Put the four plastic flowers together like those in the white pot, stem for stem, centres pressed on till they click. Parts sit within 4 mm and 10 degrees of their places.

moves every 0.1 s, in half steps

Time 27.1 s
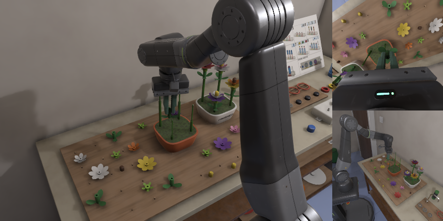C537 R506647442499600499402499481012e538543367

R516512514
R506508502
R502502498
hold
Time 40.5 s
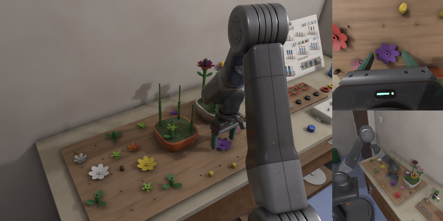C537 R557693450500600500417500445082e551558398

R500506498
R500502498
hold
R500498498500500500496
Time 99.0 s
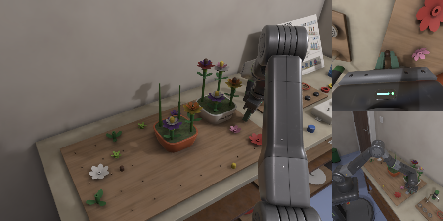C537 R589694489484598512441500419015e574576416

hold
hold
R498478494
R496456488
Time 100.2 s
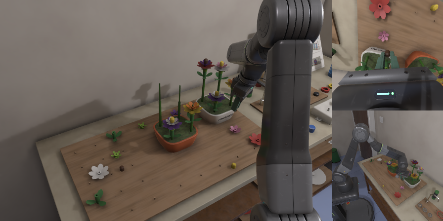C537 R567664469484598512441500419015e563551390

R421442467
R419444469
R420446471
R417448469
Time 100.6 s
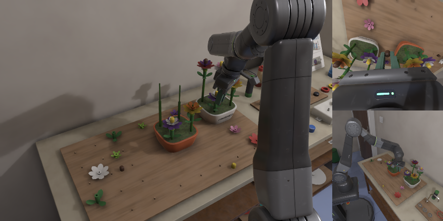C537 R549652463484598512441500419015e556545379

R415454469
R416462471
R426476473
R438488477
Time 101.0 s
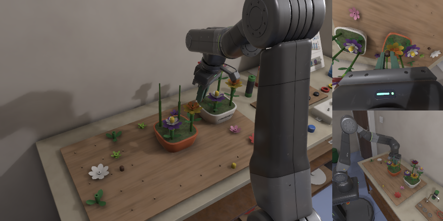C537 R531645457485598512441500419015e551541370

R456496485
R474500490
R490500494
hold
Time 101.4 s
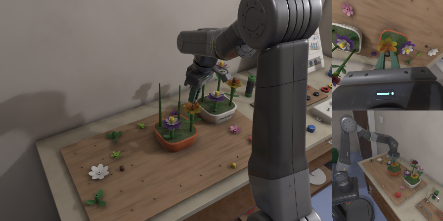C537 R526645455484598512441500419015e549541369

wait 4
R502500498
hold
R502500498
hold
hold
R500504500
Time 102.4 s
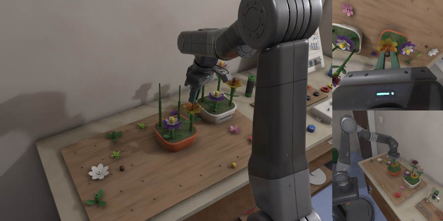C537 R526645455484598512441500419015e549541369

R498508500
R500510500
R500510498
R500508498
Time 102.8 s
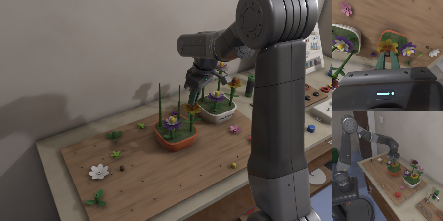C537 R526648455484598512441500419015e548542370

R500506498
R502504498
hold
hold
hold
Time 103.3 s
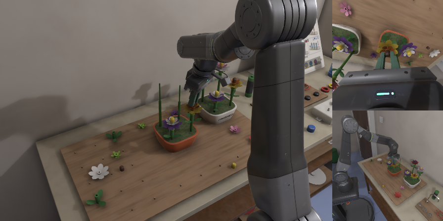C537 R526649455484598512441500419015e548542371

R500506498
R500514498
R500518498
R500524498
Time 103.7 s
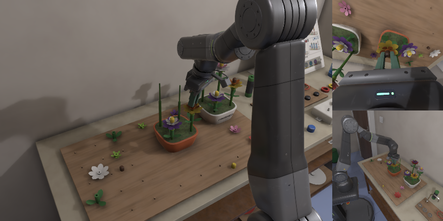C537 R526649455484598513441500419015e548542371

R500526498
R500526498
hold
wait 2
R500514498
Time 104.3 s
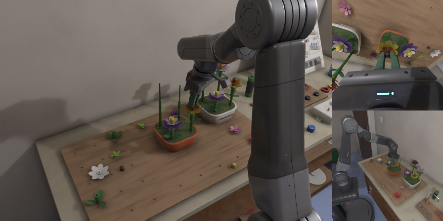C537 R526649455484598513441501419015e548542371

R502504498
R502498498
R502494498
hold
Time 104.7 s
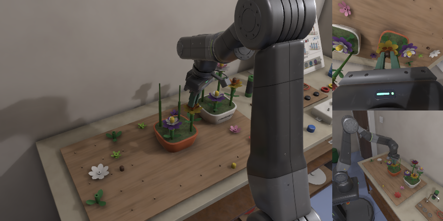C537 R526649455484598512441500419015e548542371

hold
R500496498500500500510
R500498498
hold
hold
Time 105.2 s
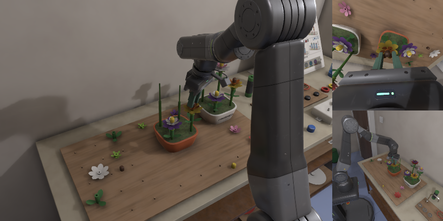C537 R526649455484598511441500419025e548542371

hold
R502500498
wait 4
R498482498
R490464496
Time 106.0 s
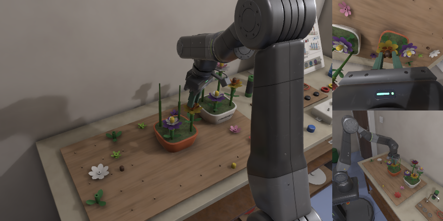C537 R526648456484598511441500419025e548542371

R464466493500500498500
R436478489498500496500
R412494485496500496500
R400506482496502496500
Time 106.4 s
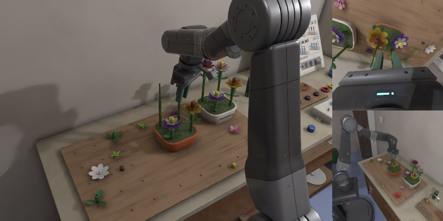C537 R513643453487599510441500420025e543542369

R396514482496502494500
R396520482496500494500
R398528488496500494500
R402536494496500496500
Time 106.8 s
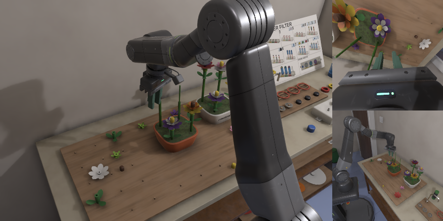C537 R489648450492599507440501420025e531547372

R408548504496500496500
R414556513496500496500
R420564521496500496500
R426568525496498496500
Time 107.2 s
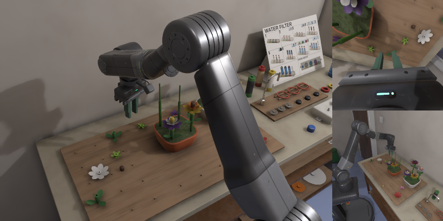C537 R469660453496600503440500420025e515559381

R430572527498498496500
R436574529498500496500
R448570523498500498500
R462560517498498498500
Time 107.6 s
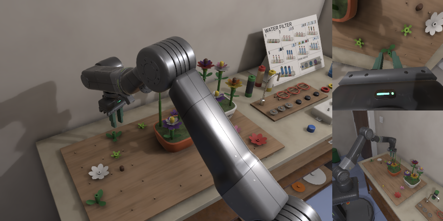C537 R455677459500600501441500420025e502576390

R478540510
R488526506
R496510502
hold
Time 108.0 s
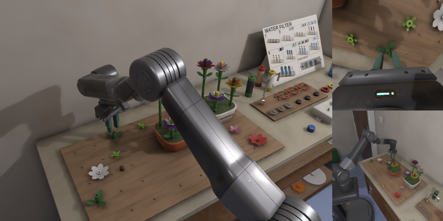C537 R451684461500600500441500419025e498583393

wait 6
R504498500
hold
hold
hold
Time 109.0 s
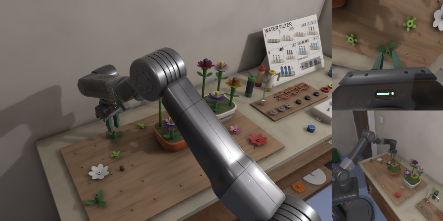C537 R451684461500600500441500419025e498583393

R500508498
R500522498
R500528498
R500524500500500500490
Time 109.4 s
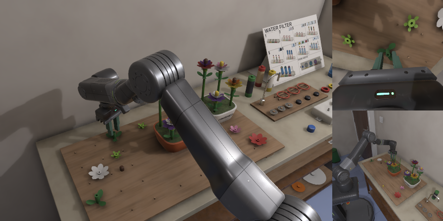C537 R451688461500600500441500419025e497585394

R502516500
R502508498
hold
hold
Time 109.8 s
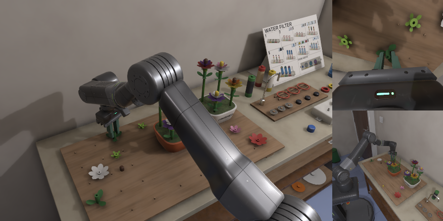C537 R451691461500600500441500419015e496586394

R502498500500500500495
hold
hold
hold
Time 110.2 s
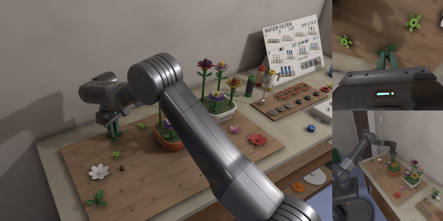C537 R451691461500600500441500419013e496586394

R506472500
R512446502
R530426510
R546420517
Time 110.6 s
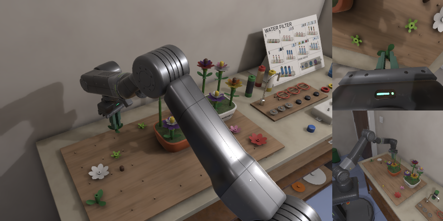C537 R455679463500600500441500419012e500581393

R556418523
R562422523
R566426523
R568428525
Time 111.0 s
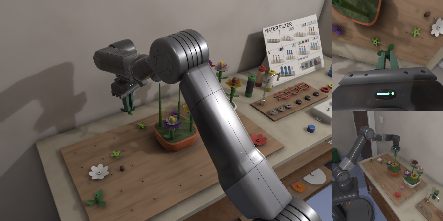C537 R469662468500600500441500419012e510571393

R570428525
R570428523
R572430521
R574432521
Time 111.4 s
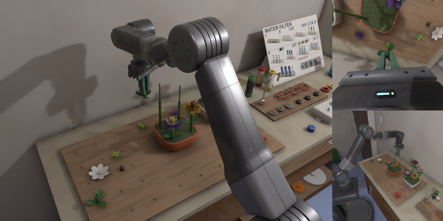C537 R484647474500600500441500419012e520564392

R576434519
R580438513
R584446501
R586456493
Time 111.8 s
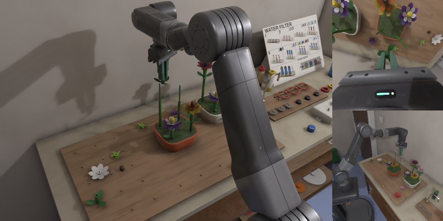C537 R502634476500600500441500419012e530558390

R580474487
R566492487
R546502489
R528504492
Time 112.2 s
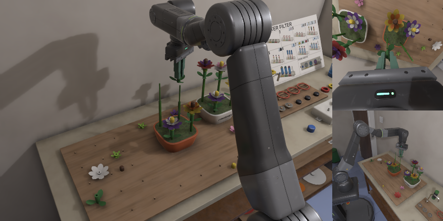C537 R515632474500600500441500419012e537553386

hold
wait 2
R502498498
hold
hold
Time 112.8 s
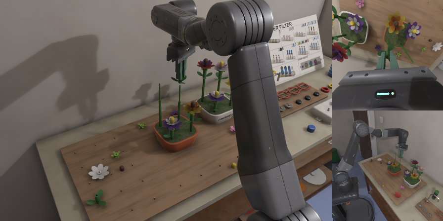C537 R516633474500600500441500419012e538552386

hold
R500508500506500508500
R500518504510500514500
R502518504512500516500
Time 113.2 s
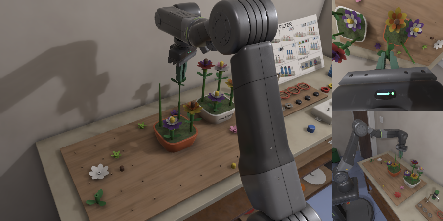C537 R515635474494600505441500419012e539551385

R502516504510500516500
R502514502506500510500
R502510500
R500508500
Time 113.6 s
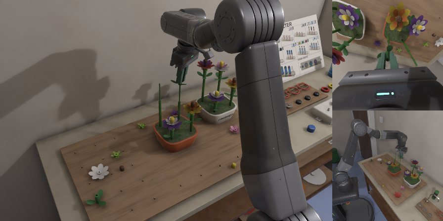C537 R516638475488599509441500419012e541550384

R500508498
R502512498
R502516498
R502518498
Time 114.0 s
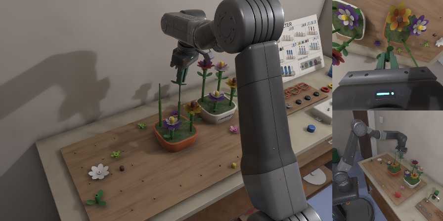C537 R516639475487599509441500419012e541550384

hold
hold
hold
hold
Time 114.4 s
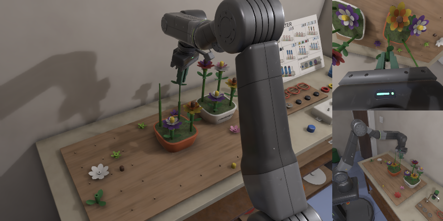C537 R516639475487599509441500419013e541550384

R498498498
R498482498
R500480498
R502486496
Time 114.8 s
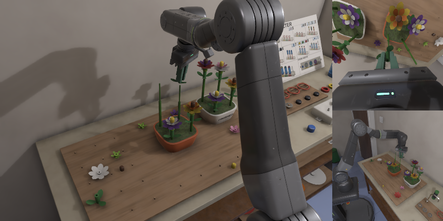C537 R515636475488599509441500419012e541550383

hold
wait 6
R500500498
hold
hold
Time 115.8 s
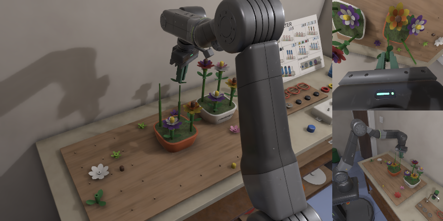C537 R515636475488599509441500419012e541550383

hold
R500502494
R500508490
R500508492
R500506496
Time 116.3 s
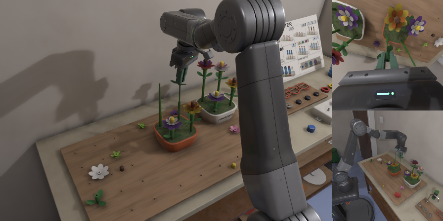C537 R515638474488599509441500419012e541549383

R500504498
R502506498
R502510498
R502514498
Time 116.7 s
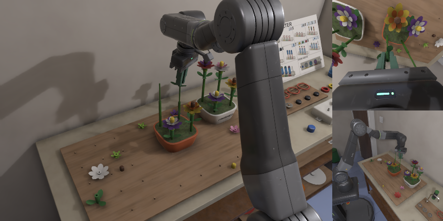C537 R515639474488599509441500419012e541550383

hold
hold
R500498498
hold
hold
